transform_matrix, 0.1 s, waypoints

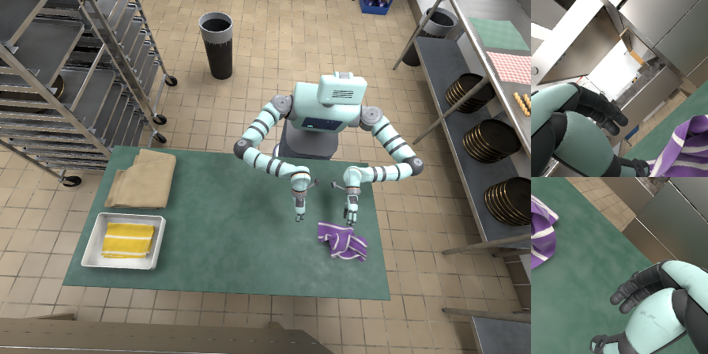R 621 -90 124, -3 9 -100, 100 6 -2, 36, tips 13 15 104, 18 63 105, 3 64 105. L 634 126 128, 59 1 -81, -81 -6 -59, 40, tips 13 -13 105, 18 -66 105, 4 -66 106. Base. Camera 955 -280 1147, -43 2 -90, -9 99 7
right matrix: -0.055 0.998 -0.028 0.621 0.995 0.057 0.086 -0.090 0.088 -0.023 -0.996 0.124; gripper: 0.036; thumb: 0.013 0.015 0.104; index: 0.018 0.063 0.105; middle: 0.003 0.064 0.105
left matrix: 0.054 -0.805 0.591 0.634 -0.998 -0.057 0.013 0.126 0.023 -0.590 -0.807 0.128; gripper: 0.040; thumb: 0.013 -0.013 0.105; index: 0.018 -0.066 0.105; middle: 0.004 -0.066 0.106
base: 0.000 0.000 0.000

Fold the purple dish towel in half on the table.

right matrix: -0.033 0.999 -0.007 0.612 0.996 0.034 0.084 -0.087 0.084 -0.004 -0.996 0.106
left matrix: 0.063 -0.729 0.682 0.631 -0.998 -0.049 0.039 0.139 0.005 -0.683 -0.730 0.111
base: 0.000 0.001 0.000
